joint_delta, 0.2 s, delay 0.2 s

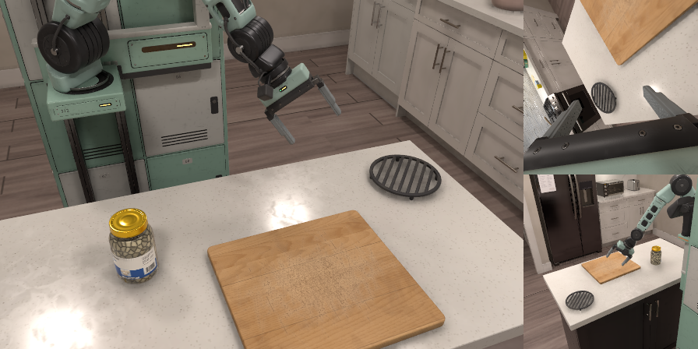R joints -50 29 5 118 13 -6 63, 561 341 212, 37 51 -78, -28 -74 -62, 110. Torso joints 826. Camera 1368 -57 720, -77 27 -59, 33 95 0

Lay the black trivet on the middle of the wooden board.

R397641465382615321535500
